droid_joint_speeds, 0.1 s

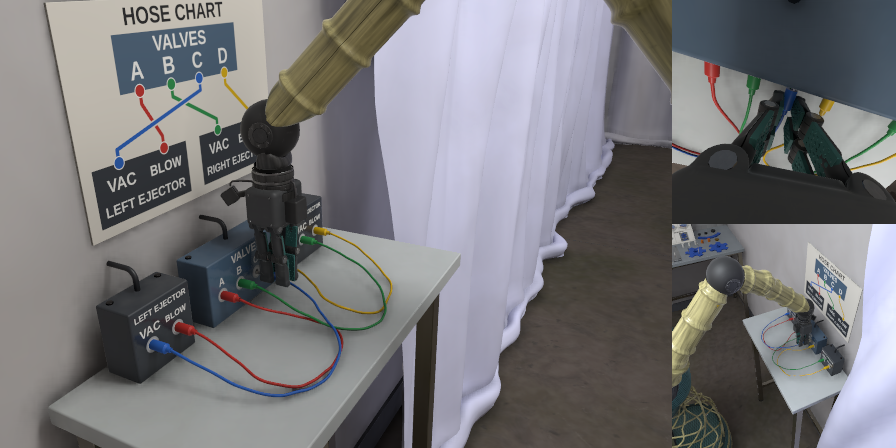R joints 145 3 7 102 -9 -44 13, 754 -181 957, 0 1 -100, -5 -100 -1, 12. Torso joints 556. Camera 305 540 1384, 40 -83 -38, -91 -42 -2

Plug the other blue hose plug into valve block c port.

[-0.04, 0.00, 0.00, -0.08, 0.00, -0.04, -0.01, 1.00, 0.000]
